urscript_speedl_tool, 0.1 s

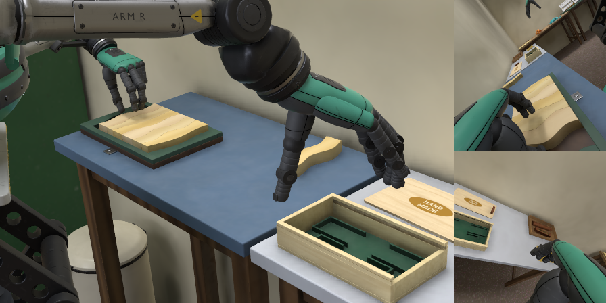R 84 369 719, 0 100 0, 96 0 28, 96, tips 15 -12 123, 21 106 124, 4 106 125, -13 107 122, -28 104 102. L -262 580 1556, 19 95 -26, -65 32 69, 54, tips 15 -11 124, 23 -80 126, 7 -81 125, -10 -41 62, -22 -40 55. Base. Camera 638, -3 41 91, 100 8 0

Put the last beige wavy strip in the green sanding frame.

speedl(in_tool([0.000, 0.000, 0.000, 0.00, 0.00, 0.00]), a=5) # right
rq_move(0) # right
set_thumb([0.000, 0.000, 0.000]) # right
set_index([0.000, 0.000, 0.000]) # right
set_middle([0.000, 0.000, 0.000]) # right
set_ring([0.000, 0.000, 0.000]) # right
set_little([0.000, 0.000, 0.000]) # right
speedl(in_tool([-0.007, -0.066, -0.021, 0.00, 0.00, 0.00]), a=5) # left
rq_move(113) # left
set_thumb([0.000, 0.000, 0.000]) # left
set_index([0.000, 0.000, 0.000]) # left
set_middle([0.000, 0.000, 0.000]) # left
set_ring([0.001, 0.001, 0.009]) # left
set_little([0.000, 0.000, 0.000]) # left
set_base([0.000, 0.000, 0.00])
